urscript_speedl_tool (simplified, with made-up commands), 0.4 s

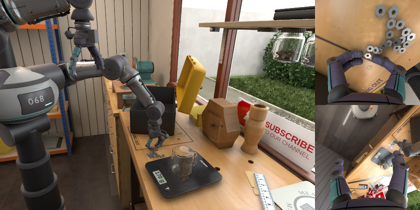R -183 104 510, 0 100 0, 46 0 89, 83, tips 0 -50 96, 8 49 97, -8 49 97. L 2 463 679, 0 100 0, -74 0 -67, 13, tips 0 12 84, 8 -12 84, -8 -12 85. Camera 462, 1 37 93, 100 -3 0

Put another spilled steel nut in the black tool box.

right: speedl(in_tool([0.000, 0.000, 0.000, 0.00, 0.00, 0.00]), a=5)
right: rq_move(0)
right: set_thumb([0.000, 0.000, 0.000])
right: set_index([0.000, 0.000, 0.000])
right: set_middle([0.000, 0.000, 0.000])
left: speedl(in_tool([0.000, 0.000, 0.000, 0.00, 0.00, 0.00]), a=5)
left: rq_move(236)
left: set_thumb([0.000, -0.008, 0.000])
left: set_index([0.000, 0.005, 0.000])
left: set_middle([0.000, 0.007, -0.003])
